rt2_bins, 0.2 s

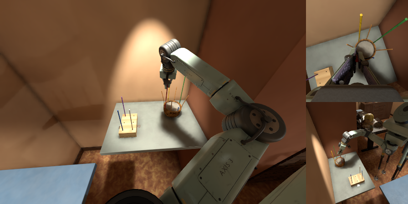R 717 -352 263, 37 -27 -89, -61 -79 -1, 3. Base. Head -24 38. Camera 235 -35 577, 72 -32 -62, -41 -91 0

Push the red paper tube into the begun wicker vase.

0 128 128 123 128 128 128 255 128 128 128 128 128
